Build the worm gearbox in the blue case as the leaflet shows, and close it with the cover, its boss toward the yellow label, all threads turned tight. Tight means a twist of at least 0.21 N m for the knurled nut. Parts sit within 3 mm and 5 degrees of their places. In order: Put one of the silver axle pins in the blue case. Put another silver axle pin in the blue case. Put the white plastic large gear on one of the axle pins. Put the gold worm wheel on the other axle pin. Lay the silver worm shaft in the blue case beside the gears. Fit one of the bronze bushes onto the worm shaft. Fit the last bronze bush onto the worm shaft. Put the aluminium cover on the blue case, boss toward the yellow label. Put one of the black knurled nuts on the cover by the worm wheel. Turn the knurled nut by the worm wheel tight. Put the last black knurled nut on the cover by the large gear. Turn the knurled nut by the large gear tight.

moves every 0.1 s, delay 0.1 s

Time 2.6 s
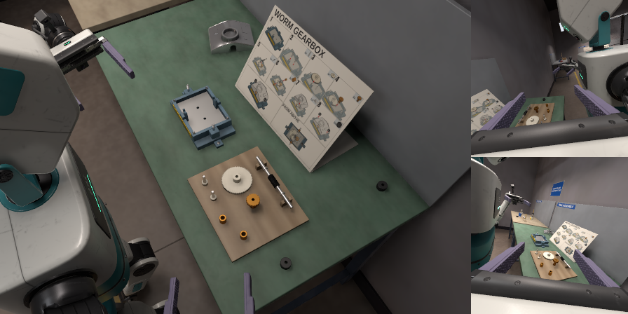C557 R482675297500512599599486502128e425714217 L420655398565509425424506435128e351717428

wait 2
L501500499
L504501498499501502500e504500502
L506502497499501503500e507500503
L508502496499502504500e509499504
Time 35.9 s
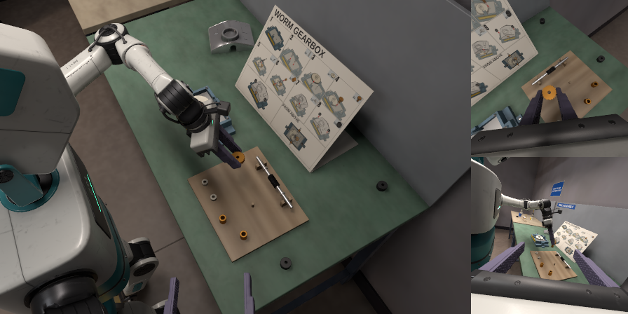C557 R482675297500512599599486502128e425715217 L493705384547588498497500400035e415658443

L478500547501488500500
L478500547501488501500
L477500546500488501500e462498514
L477500546500488500500
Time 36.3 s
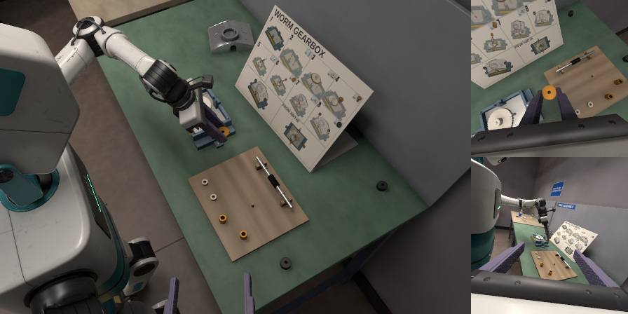C557 R482675297500512599599486502128e425715217 L484705405547588507516500401035e398659451

L477500547500488500500
L478501546500488501500
L479502542501489501500
L484508531501492500500
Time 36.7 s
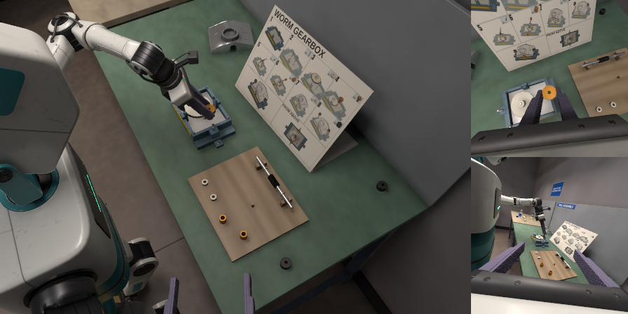C557 R482675297500512599599486502128e425714217 L473705426545588515533499406035e381659456

L491513519500495500500
L496513509
L499509503
hold
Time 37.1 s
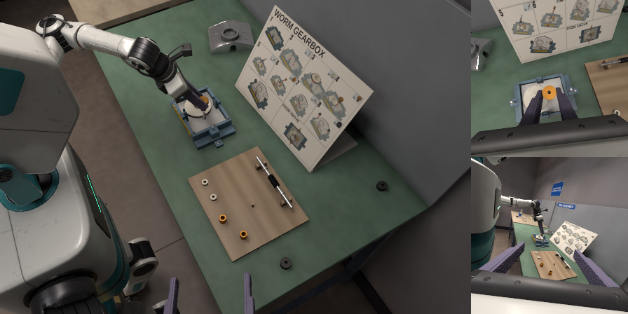C557 R482675297500512599599486502128e425714217 L469710436543588519541500409035e373661456

hold
L500500499
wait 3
L500503500
L500506500
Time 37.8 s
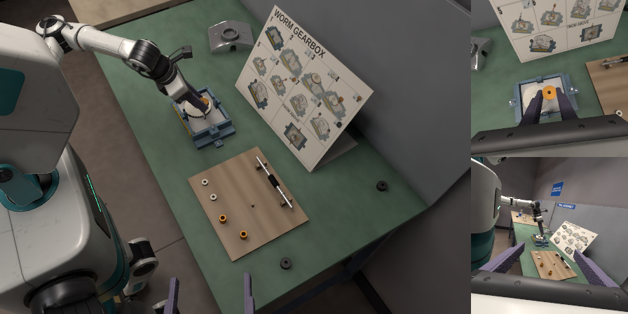C557 R482675297500512599599486502128e425714217 L469711436543588519541500409035e373662456

L500507500
L500506500
L500508500
L500511500
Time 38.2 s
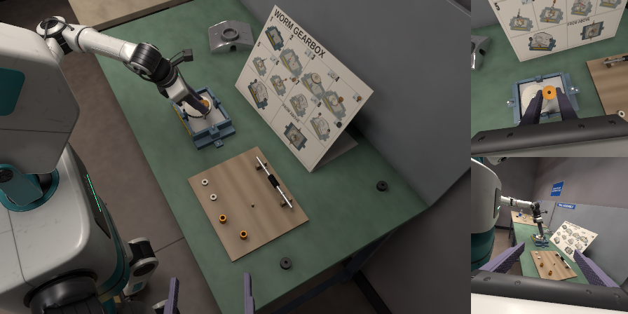C557 R482675297500512599599486502128e425714217 L469714436543588519541500409035e373663456

L500512500
L500512500
L500510500
L500507500
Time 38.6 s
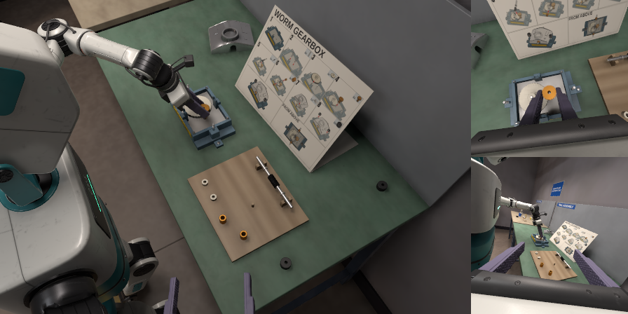C557 R482675297500512599599486502128e425714217 L469719436543588519541500409035e373664456

hold
hold
hold
L499502500500500500515
